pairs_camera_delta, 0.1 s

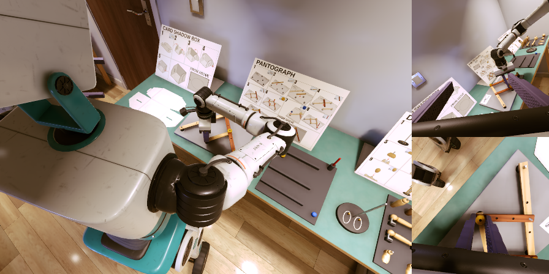R 3 0 936, 4 56 82, 1 -83 56, 22. L -373 -211 700, 97 -7 23, 14 95 -27, 128. Base. Camera 835, -4 -56 -82

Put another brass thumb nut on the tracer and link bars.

R: position x=+0 y=+1 z=+2 rotation rx=+0.5 ry=+6.6 rz=+9.5 grip=+14 | L: position x=+0 y=+0 z=+0 rotation rx=+0.0 ry=-0.1 rz=-0.1 | base forward=+0 left=+0 turn_left=+0.0
